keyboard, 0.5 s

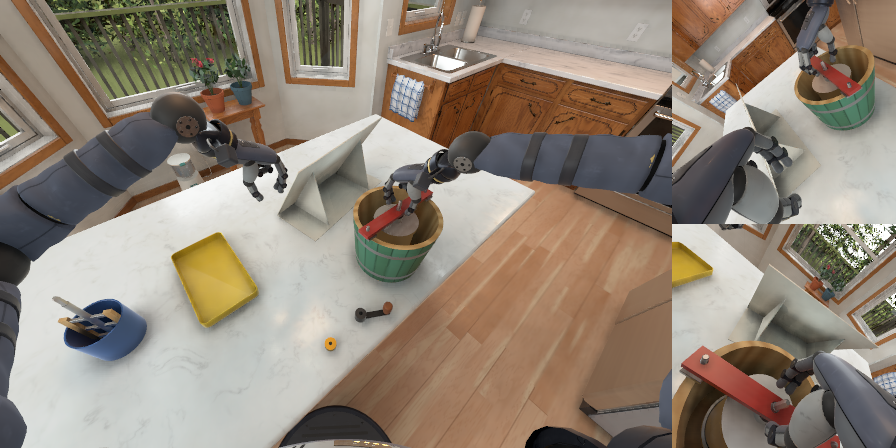R 164 440 463, 0 100 0, -63 0 78, 42, tips 15 18 124, 24 75 125, 7 75 125, -10 41 66, -22 40 60. L -153 370 435, 0 100 0, -74 0 -67, 34, tips 15 -23 124, 23 -71 126, 6 -71 126, -10 -40 67, -22 -39 60. Base. Head -2 48. Camera 663, 0 74 67, 100 0 0

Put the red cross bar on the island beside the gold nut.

R> f10 x17 thumb 0 7 0 index 0 -10 0 middle 0 -8 0
